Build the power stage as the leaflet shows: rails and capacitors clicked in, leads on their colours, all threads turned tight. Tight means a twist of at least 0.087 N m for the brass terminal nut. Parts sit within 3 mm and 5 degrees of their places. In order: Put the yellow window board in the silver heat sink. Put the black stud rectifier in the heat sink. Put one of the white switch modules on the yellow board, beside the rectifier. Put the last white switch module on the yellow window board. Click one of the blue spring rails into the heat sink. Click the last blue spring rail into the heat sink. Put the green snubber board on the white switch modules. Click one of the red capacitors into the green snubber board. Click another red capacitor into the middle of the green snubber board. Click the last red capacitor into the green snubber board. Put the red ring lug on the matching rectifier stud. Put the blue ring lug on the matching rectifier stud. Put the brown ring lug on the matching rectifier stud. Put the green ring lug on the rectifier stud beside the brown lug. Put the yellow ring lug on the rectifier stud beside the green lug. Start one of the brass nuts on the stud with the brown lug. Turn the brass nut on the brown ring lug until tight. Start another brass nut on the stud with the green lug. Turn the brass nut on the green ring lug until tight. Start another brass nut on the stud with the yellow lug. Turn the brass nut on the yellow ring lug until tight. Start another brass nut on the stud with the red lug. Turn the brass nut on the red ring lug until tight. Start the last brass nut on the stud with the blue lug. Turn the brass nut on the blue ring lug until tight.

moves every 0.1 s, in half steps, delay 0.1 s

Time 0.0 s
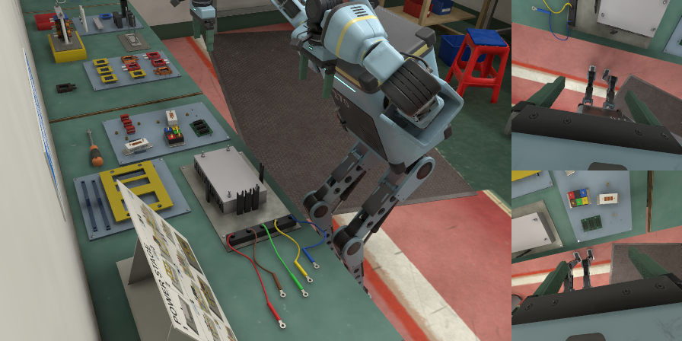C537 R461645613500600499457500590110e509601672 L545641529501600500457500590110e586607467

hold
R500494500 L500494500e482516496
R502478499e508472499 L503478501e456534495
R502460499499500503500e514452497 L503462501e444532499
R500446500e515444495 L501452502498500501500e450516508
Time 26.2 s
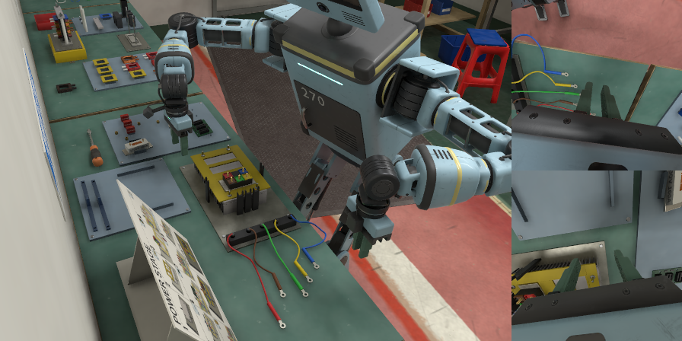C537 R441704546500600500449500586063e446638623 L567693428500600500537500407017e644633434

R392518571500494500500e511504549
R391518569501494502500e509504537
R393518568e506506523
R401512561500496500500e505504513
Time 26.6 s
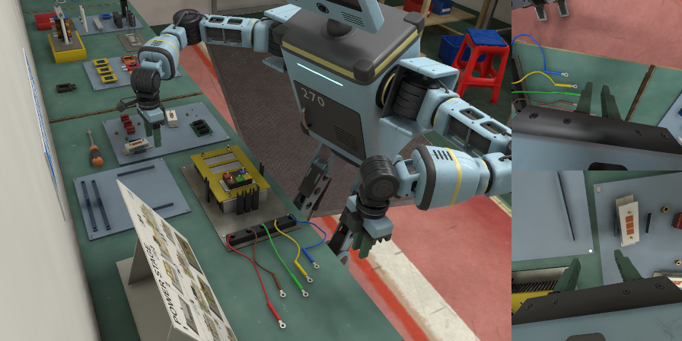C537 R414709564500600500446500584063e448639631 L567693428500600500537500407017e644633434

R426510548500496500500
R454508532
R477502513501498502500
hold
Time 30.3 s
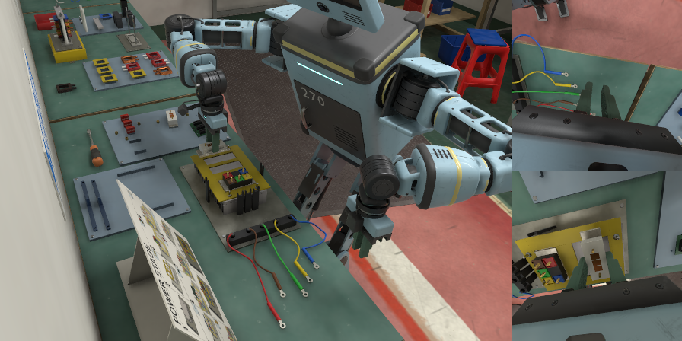C537 R478698534499600500455499589033e444635602 L567693428500600500537500407017e644632434

R544526480
R520534491
R504524499
R500508500
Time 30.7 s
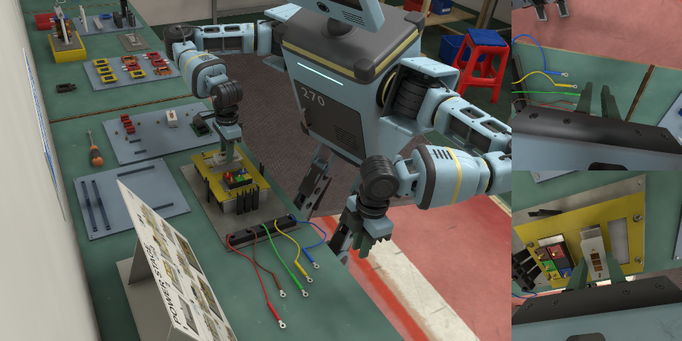C537 R484704531499600500457499590033e444639596 L567693428500600500537500407017e644632434

hold
hold
R500508500
R500518500501498497500
R500522500
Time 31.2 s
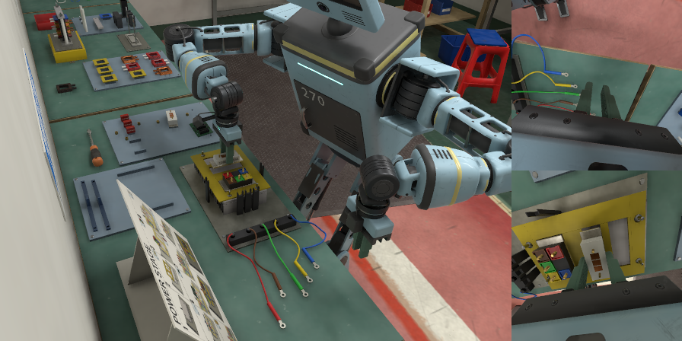C537 R484705531499600500456499590033e444641596 L567693428500600500537500407017e644632434

R499518498500500500500
R500516500
R500510500
R500506500
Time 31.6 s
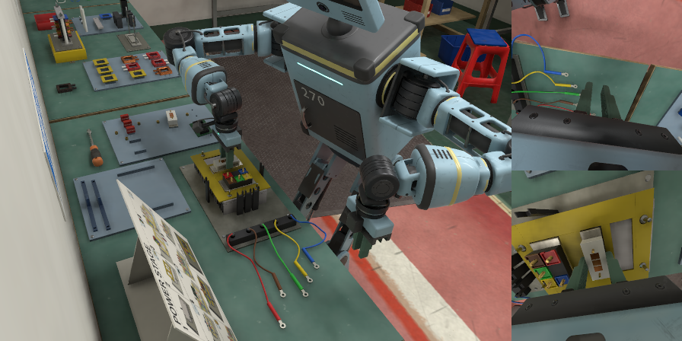C537 R484709531500600501456499590033e445643595 L567693428500600500537500407017e644632434

hold
hold
R500500500
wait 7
R500500500500500500515
hold
hold
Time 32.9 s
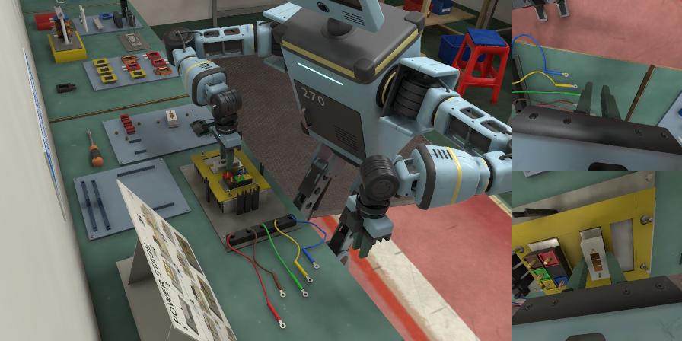C537 R484710531500600501456499590045e445643595 L567693428500600500537500407017e644632434

hold
R500496500
R500478500
R498460505500498500500
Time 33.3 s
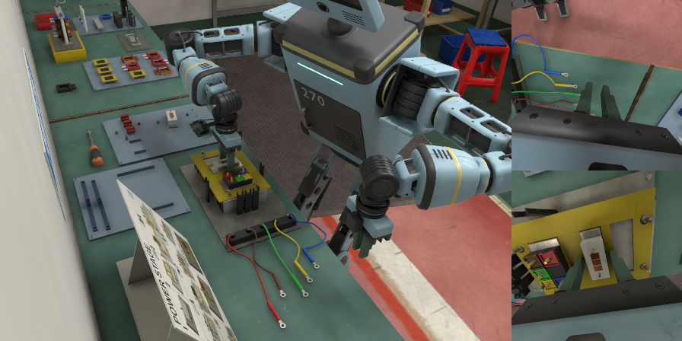C537 R484708531500600501456499590048e445642596 L567693428500600500537500407017e644632434

R489454517500492500500
R478460533500484500500
R459480562500472500500
R444502586499462498500
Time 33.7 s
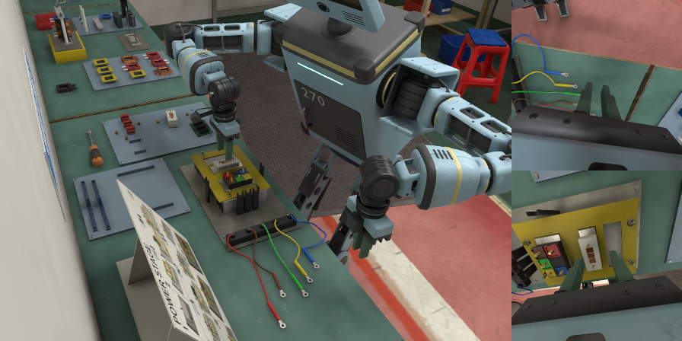C537 R481700536500600500448500585048e444638606 L567693428500600500537500407017e644632434

R434512600499454498500e515496631
R432514605500452500500e527496635
R431514604501450502500e538498629
R433514603500450500500
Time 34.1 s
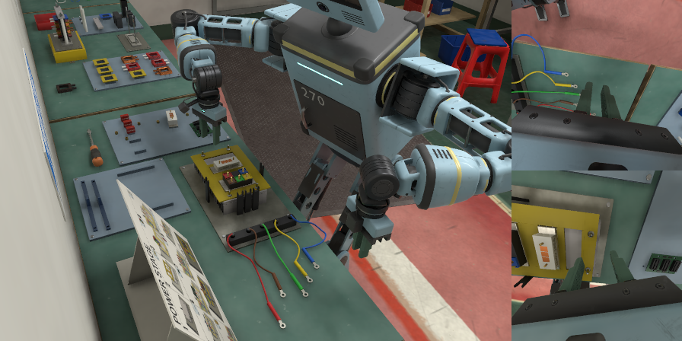C537 R466702558500600500423500563048e450637636 L567693428500600500537500407017e644632434

R431512604500450500500
R430514606502450499500
R431514604503450501500
R431514604501450502500
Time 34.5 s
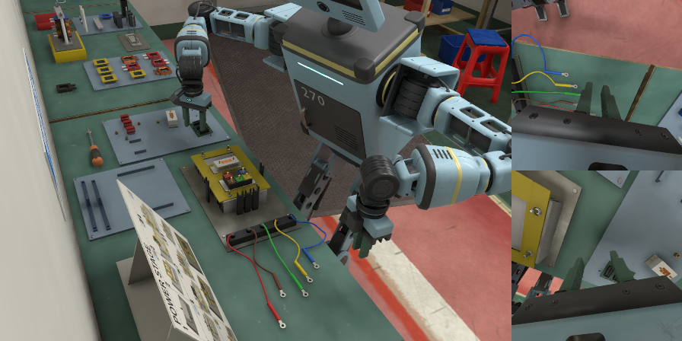C537 R449706584500600500403500526048e463637659 L567693428500600500537500407017e644632434

R431514604500450500500
R432514605500450500500
R434512600500452500500e545500541
R441510589500458500500e534502530
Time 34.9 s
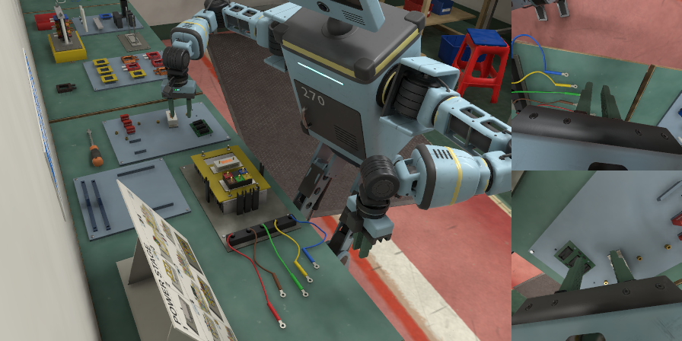C537 R436708604500600500400500494048e475637670 L567693428500600500537500407017e644633434

R455508565501468502500e519502518
R472504540501478502500e510500509
R486504520e504502505
hold
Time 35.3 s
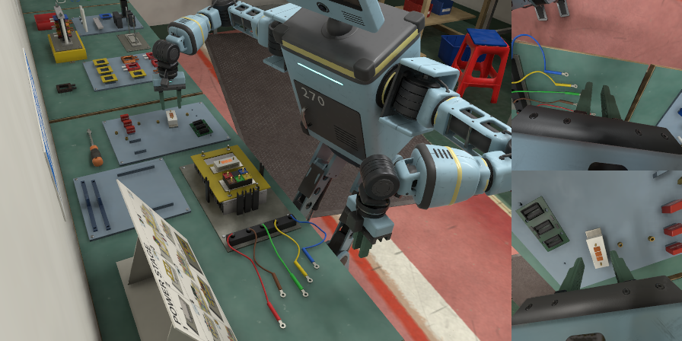C537 R428710617500600500404500473048e478637673 L567693428500600500537500407017e644632434

hold
hold
hold
R500514500
R501528502502500499500
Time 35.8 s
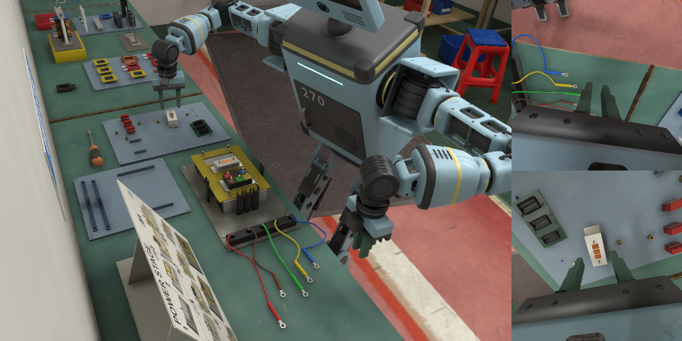C537 R428710617500600500404500473048e478637673 L567693428500600500537500407017e644632434

R501538502
R500540500
R501536502
R501528502
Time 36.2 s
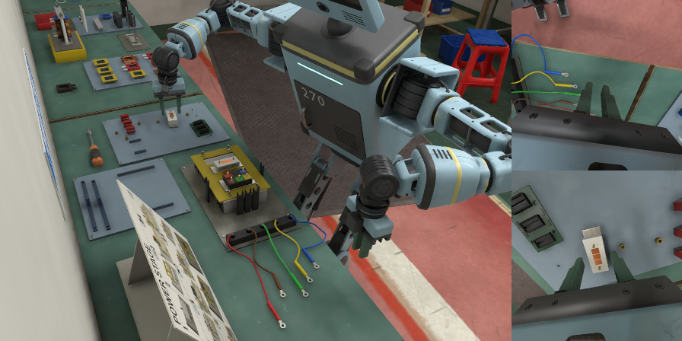C537 R428719617500600501404501473048e476637671 L567693428500600500537500407017e644632434

R500516500
hold
hold
hold
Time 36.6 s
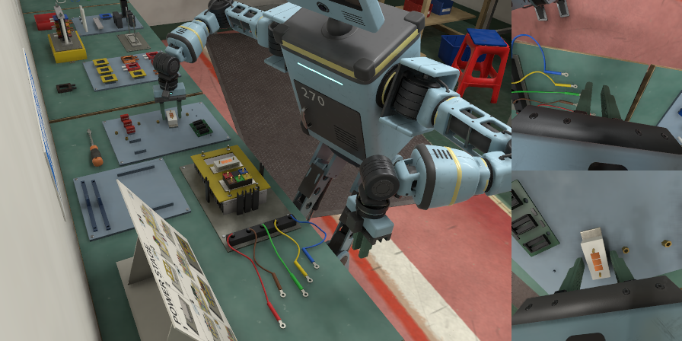C537 R428722618500600501404500473048e475638671 L567693428500600500537500407017e644632434

R500500500500500500460
R500500500500500500460
R500500500500500500460
R500500500500500500466
hold
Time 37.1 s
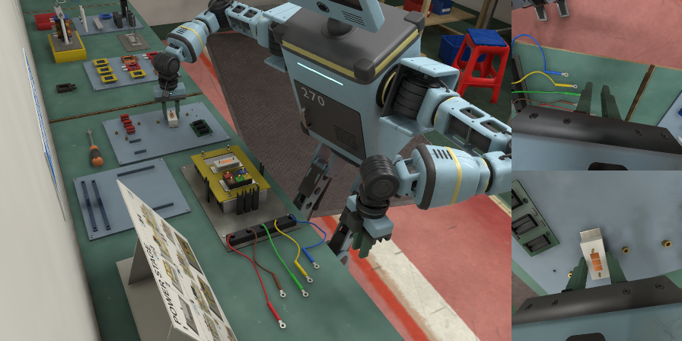C537 R428722618500600501404500473033e475638671 L567693428500600500537500407017e644632434

hold
R500490500
R499472498
R507452489500506500500
R518438472500514500500
R533444450500526500500
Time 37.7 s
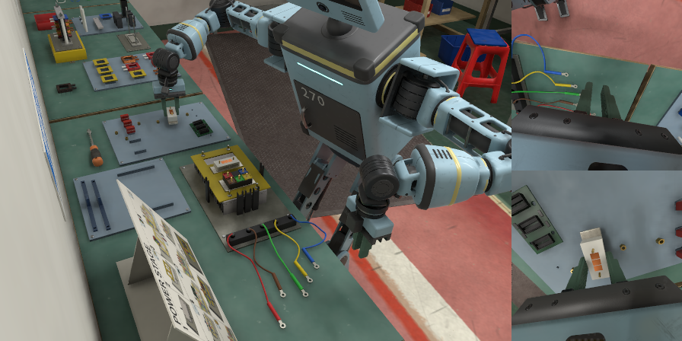C537 R429714616500600501403500476033e477637672 L567693428500600500537500407017e644632434

R549464425500538500500
R561478410500546500500
R565484404500552500500
R567484402500554500500
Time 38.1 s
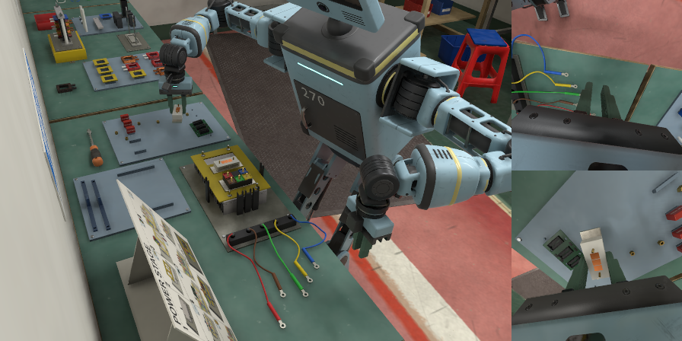C537 R440706599500600501400500506033e470637666 L567693428500600500537500407017e644632434

R567486403499552498500
R567486403497552499500e443500429
R567484403500552500500e439494420
R567482402500554500500e439494403
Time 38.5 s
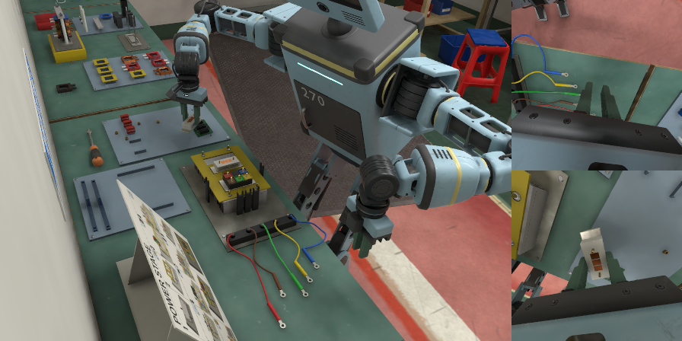C537 R455703577500600500410500544033e457637651 L567693428500600500537500407017e644632434

R565486404500554500500e446498396
R565486402498552501500e453498387
R565486404497552499500e463496379
R559488415499548498500e474496386
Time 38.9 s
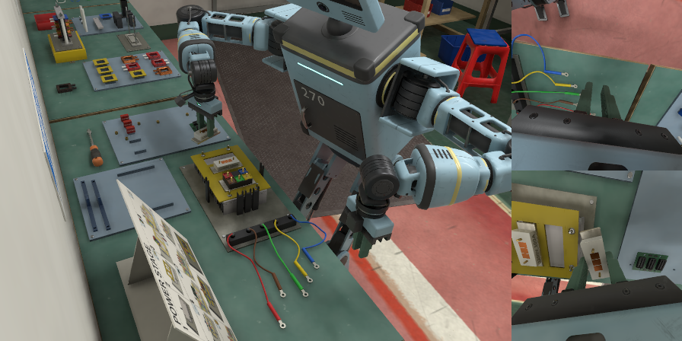C537 R469700556500600500434500575033e446636626 L567693428500600500537500407017e644632434

R548490432500538500500e484500408
R532500452498526501500e493504439
R517518477497514499500e499506467
R505522492499506498500e500510487
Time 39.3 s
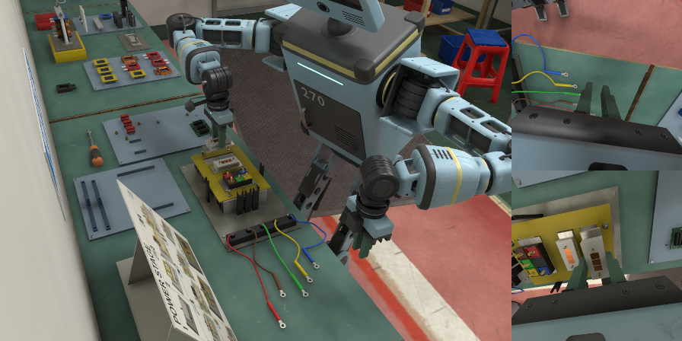C537 R478700542500600500455500589033e444637611 L567693428500600500537500407017e644632434

hold
hold
hold
hold
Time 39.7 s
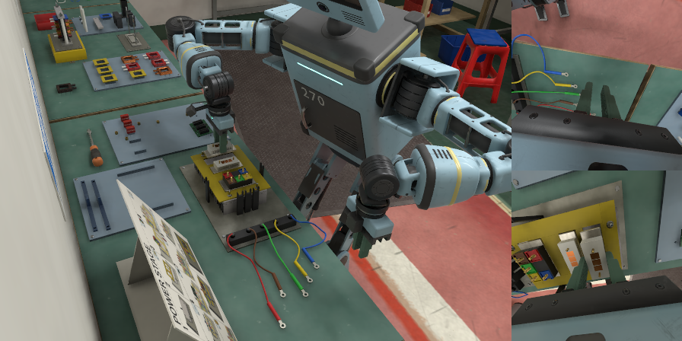C537 R479702542501600500456501590033e444638611 L567693428500600500537500407017e644632434

R500512500
R500524500499500503500
R500528500
R501526502500500500500
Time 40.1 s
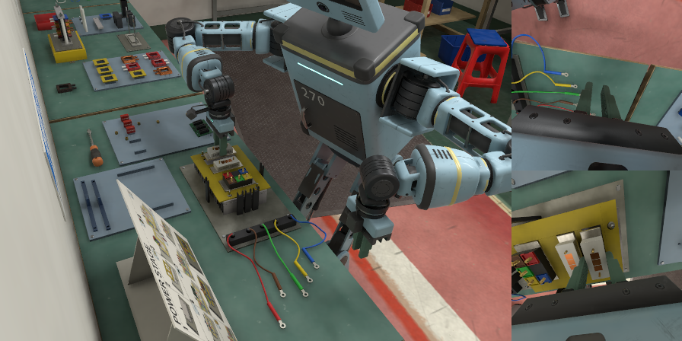C537 R479707542500600499456500590033e444640610 L567693428500600500537500407017e644632434

R500520500
R500514500
R502506499
hold
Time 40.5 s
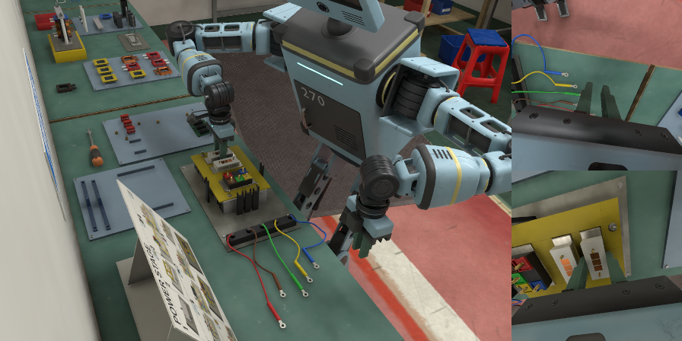C537 R479709542500600499456501590033e444642610 L567693428500600500537500407017e644632434

hold
R500502500500500500510
R500502500500500500507
hold
hold
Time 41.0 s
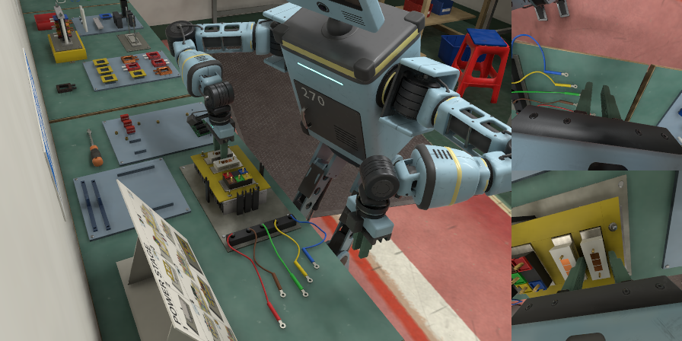C537 R479710542501600500456501590040e444642610 L567693428500600500537500407017e644632434

R500490500
R500472500
R493458498
R479454495
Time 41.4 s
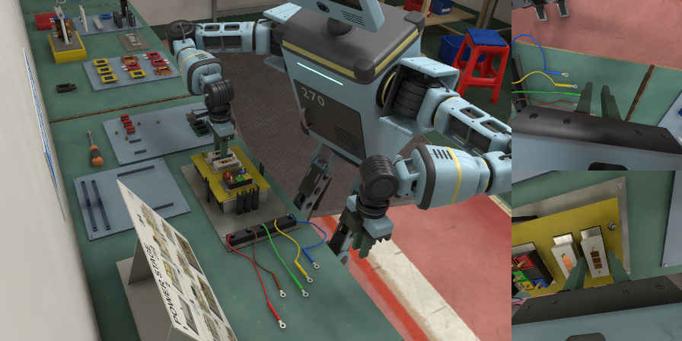C537 R479706542500600499456501590040e444640611 L567693428500600500537500407017e644632434

R454468489501502502500
R426492482500504500500e500488513
R405512477500504500500e500496506
R391518474500504500500e500502500
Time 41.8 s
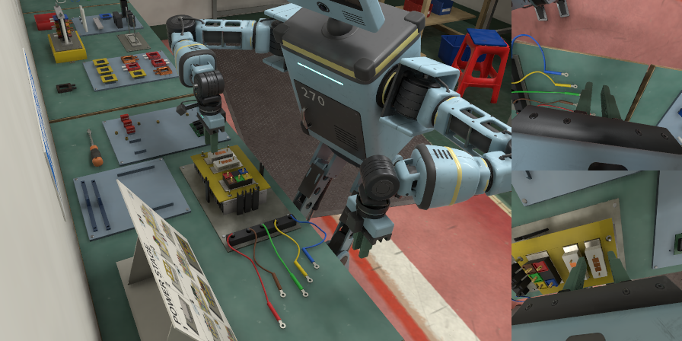C537 R466701539500600499458501591040e444637613 L567693428500600500537500407017e644632434

R388520472500506500500
R386520473501506502500
R384522472501504502500
R384522472501504502500
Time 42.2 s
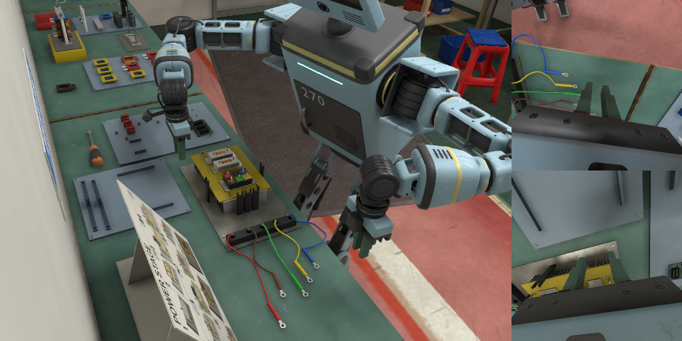C537 R441705533501600500462500592040e444639609 L567693428500600500537500407017e644632434

R390520472501504502500e501508455
R392518473501504502500e503506444
R413516478499504503500e504508452
R439512484
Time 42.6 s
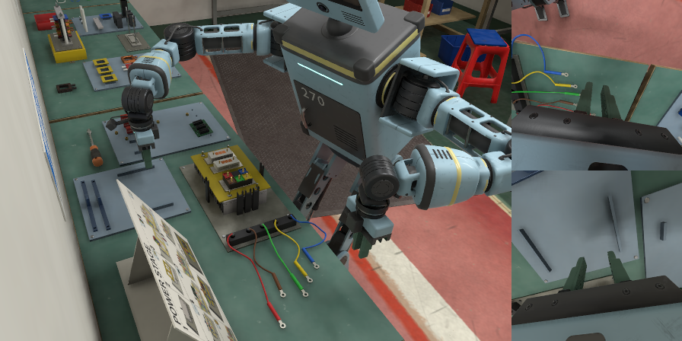C537 R418709528500600500465500593040e444641598 L567693428500600500537500407017e644632434

R467510491500502500500
R485502495
hold
hold
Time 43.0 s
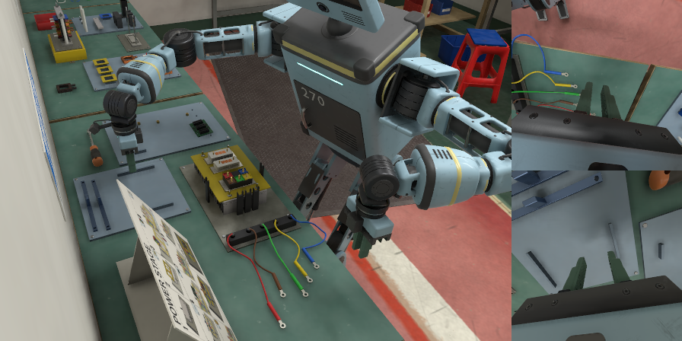C537 R411710526501600500466500594040e445642594 L567693428500600500537500407017e644632434

hold
B504499503
B516495510
B531491519
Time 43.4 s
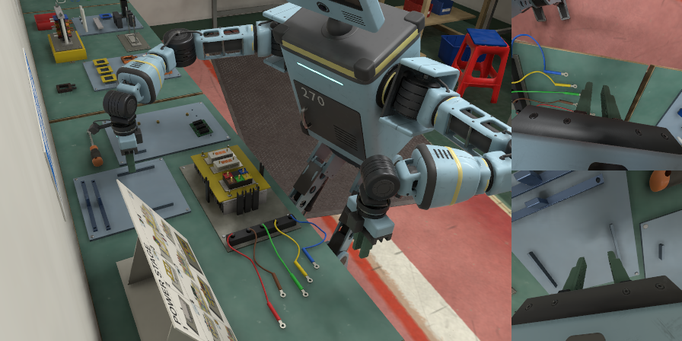C537 R409709521500600500464500593040e442642592 L567693426500600500539500408017e643632434

R494506496 B541489526
B542489526
B532491520
B515496510
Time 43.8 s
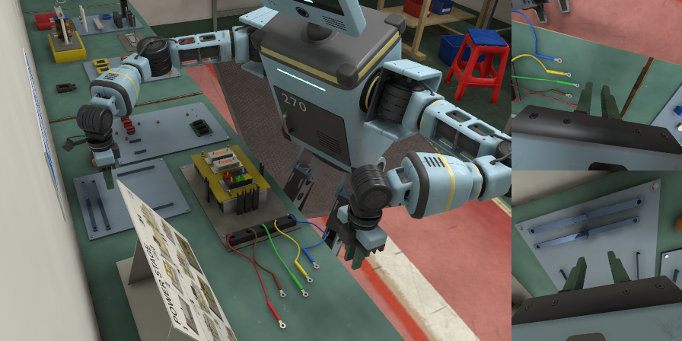C537 R396711501501600500457500591040e425642574 L559693417501600500545500411017e637632431

hold
hold
hold
hold
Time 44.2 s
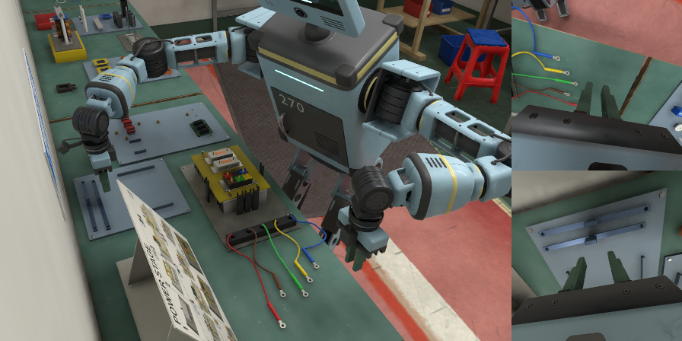C537 R398710502500600500457500590040e425642573 L561693418500600500545500411017e637632431

hold
hold
hold
R485502493500500500496
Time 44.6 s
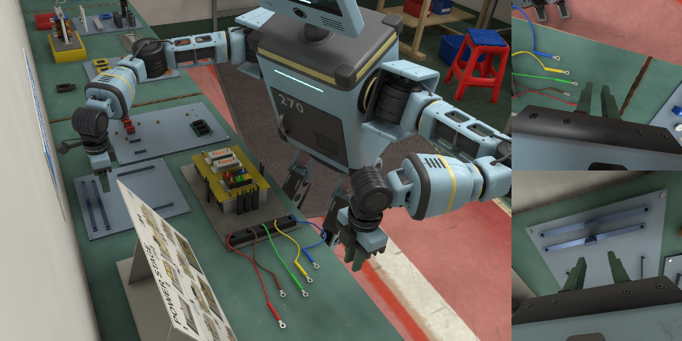C537 R397710502500600500457500591040e425642573 L561693418500600500545500411017e637632431

R467506484
R451508477
R444510475
R460520483498500501500
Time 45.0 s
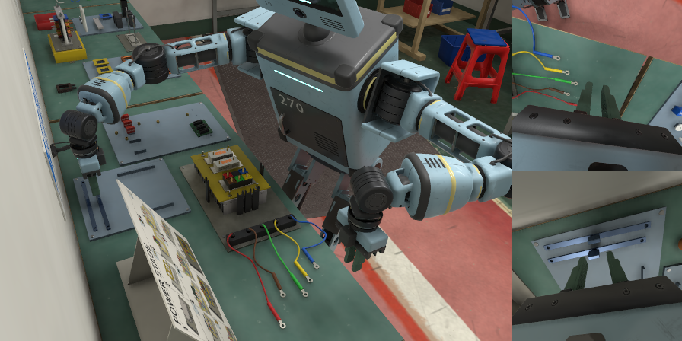C537 R386712497501600500457500591036e428645562 L561693418500600500545500411017e637632431

R478528491
R490532497
R497530499
R499518498
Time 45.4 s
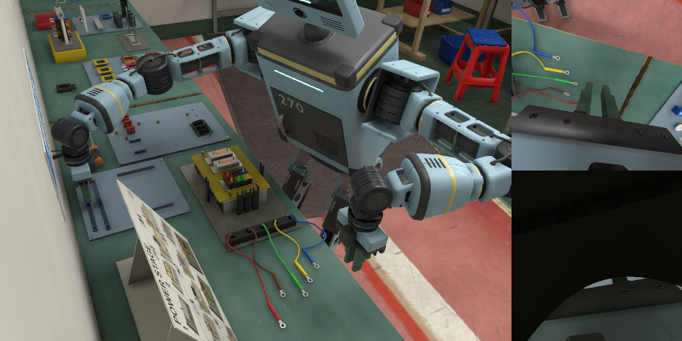C537 R385718497500600499457501591036e431649557 L561693418500600500545500411017e637632431

hold
hold
hold
R500500500500500500464
hold
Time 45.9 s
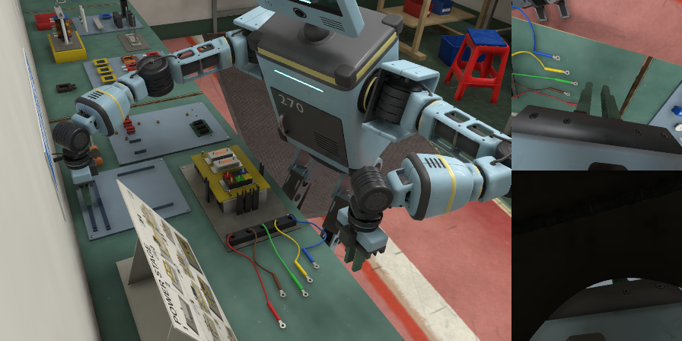C537 R385719496500600499457501590025e431649557 L561693418500600500545500411017e637632431

R500500500
hold
R500488500
R501468502
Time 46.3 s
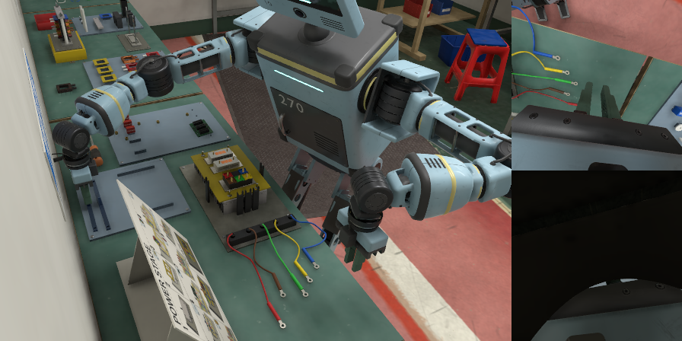C537 R385718496500600499457501590023e431649557 L561693418500600500545500411017e637632431

R511444502
R531424508e475452547
R552424515
R574448522
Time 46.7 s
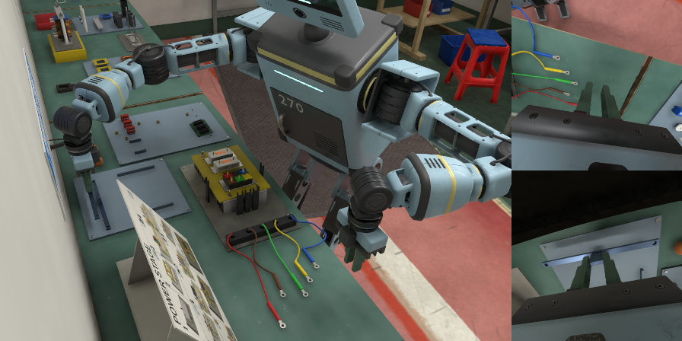C537 R391704498500600499457501590023e426640567 L561693418500600500545500411017e637632431

R590468525
R604478528
R615482531e491484557
R620484533e494484543
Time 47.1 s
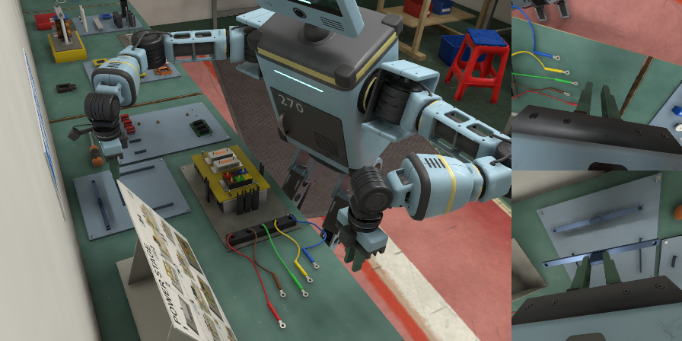C537 R413698504499600499457501590023e423637581 L561693418500600500545500411017e637632431

R622486532e497488533
R625486534e498492524
R623486534e500492511
R623486534
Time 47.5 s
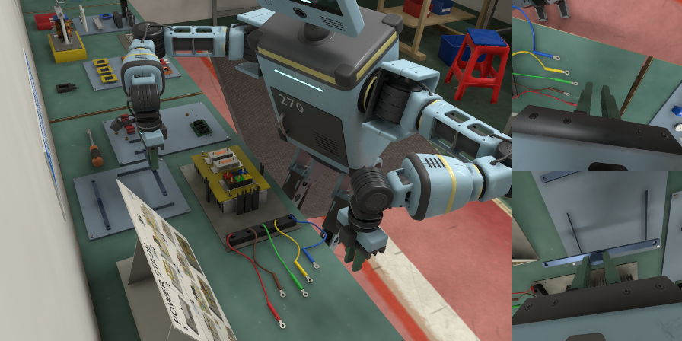C537 R443695512500600499457501590023e422634587 L561693418500600500545500411017e637632431

R620484533500498500500
R620486531
R617488530e504490464
R599498526
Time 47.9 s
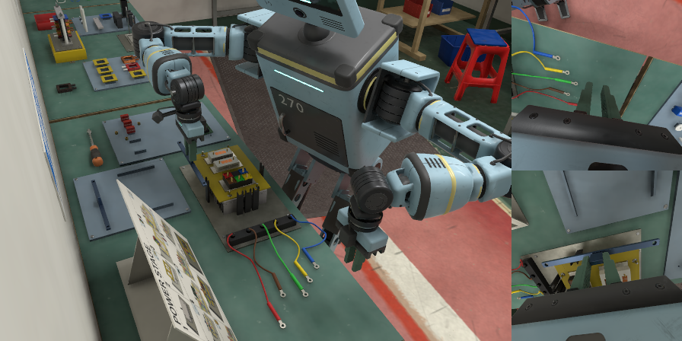C537 R465692518499600499457501590023e423633583 L561693418500600500545500411017e637632431

R573512518
R543528512
R518534504
R506522500
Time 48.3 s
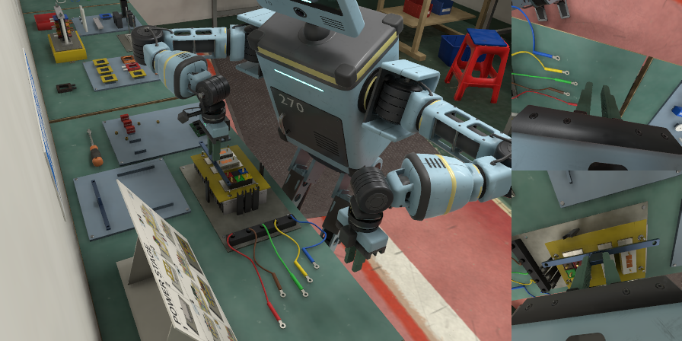C537 R476698521499600499457500590023e423636577 L561693418500600500545500411017e637632431

R502506499
hold
hold
R500508500
R500516500501498497500
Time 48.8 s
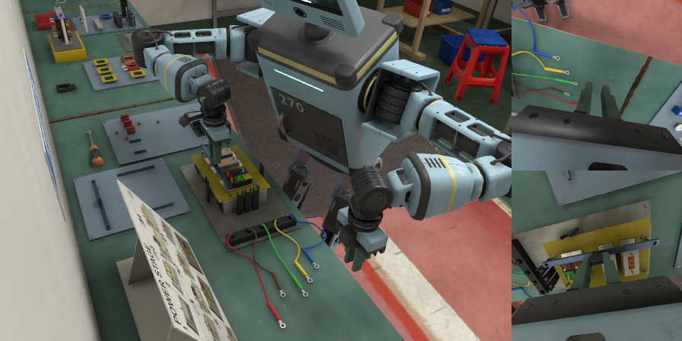C537 R476699521499600499457501590023e423637577 L561693418500600500545500411017e637632431

R500520500
R499518498500500500500
R500518500
R500518500
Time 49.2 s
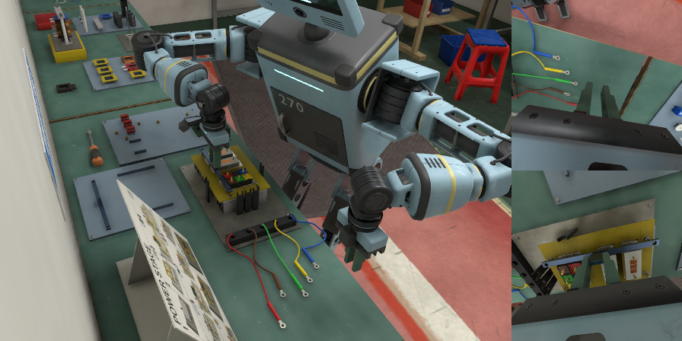C537 R476703521500600500456500590023e424639577 L561693418500600500545500411017e637632431

R500518500
R500518500
R500516500e499502498
R500522500
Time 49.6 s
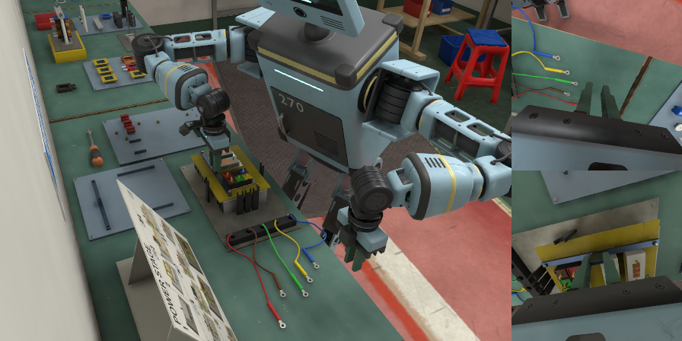C537 R476706521500600500456501590023e424640577 L561693418500600500545500411017e637632431

hold
R500516500
R500506500
R500496500
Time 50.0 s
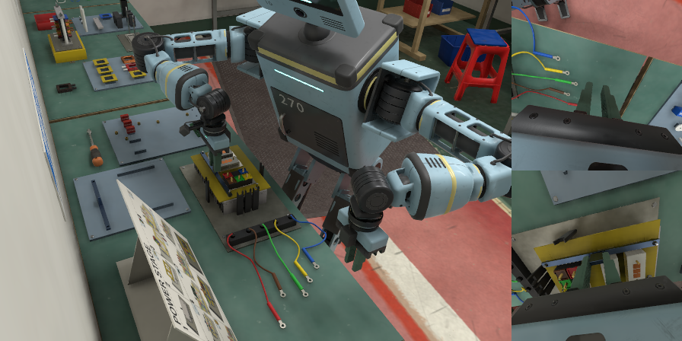C537 R476706521500600499456500590023e424640577 L561693418500600500545500411017e637632431

R500494500
hold
hold
hold
